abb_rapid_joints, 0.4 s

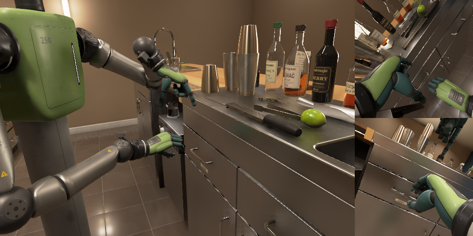R joints 17 17 -71 102 -47 -29 82, 404 164 143, 41 57 -71, 64 37 67, 29, tips 15 25 125, 21 69 125, 4 69 126, -12 69 122, -28 71 109. L joints 47 41 -48 138 34 -111 69, 428 154 328, 0 0 -100, -100 -9 0, 72, tips 15 13 123, 15 -106 123, 6 -44 74, -10 -40 66, -21 -39 60. Camera 599 -641 528, -20 93 -30, 98 20 -6
T_ROB_R: MoveAbsJ [16.5,16.7,-71.1,101.9,-46.7,-29.3,82.2], vmax, fine, tool0;
T_ROB_R: g_MoveTo 28.7;
T_ROB_R: Set_thumb [14.8,25.0,124.6];
T_ROB_R: Set_index [21.3,68.5,125.3];
T_ROB_R: Set_middle [3.8,68.7,125.6];
T_ROB_R: Set_ring [-12.3,69.3,121.5];
T_ROB_R: Set_little [-27.9,71.3,108.9];
T_ROB_L: MoveAbsJ [46.8,41.0,-48.2,138.2,34.4,-111.0,68.9], vmax, fine, tool0;
T_ROB_L: g_MoveTo 72.4;
T_ROB_L: Set_thumb [15.0,12.7,122.8];
T_ROB_L: Set_index [15.4,-105.7,123.3];
T_ROB_L: Set_middle [6.1,-43.6,74.2];
T_ROB_L: Set_ring [-10.0,-40.2,66.2];
T_ROB_L: Set_little [-21.2,-38.9,59.7];

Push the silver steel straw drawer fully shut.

Stop;
